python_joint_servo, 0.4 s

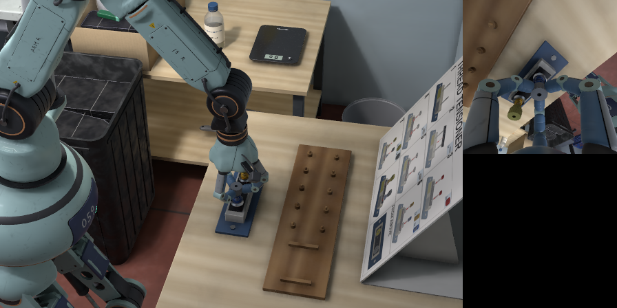R joints -1 18 117 0 38 171, 419 5 68, 1 0 -100, -98 -18 -1, 18, tips 0 -18 131, 15 8 131, -14 7 131. Torso joints 292. Base. Camera 718 -1069 1182, -20 71 -67, 97 24 -4
arm.servo_j([-0.013, 0.319, 2.035, -0.008, 0.659, 2.978])
arm.gripper.move(0.018)
arm.move_thumb(0.000, -0.018, 0.131)
arm.move_index(0.015, 0.008, 0.131)
arm.move_middle(-0.014, 0.007, 0.131)
torso.move(0.292)
base.move(0.000, 0.000, 0.000)

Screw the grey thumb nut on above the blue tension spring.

arm.servo_j([-0.019, 0.337, 2.031, -0.021, 0.653, 2.845])
arm.gripper.move(0.022)
arm.move_thumb(0.000, -0.021, 0.131)
arm.move_index(0.017, 0.009, 0.131)
arm.move_middle(-0.016, 0.009, 0.131)
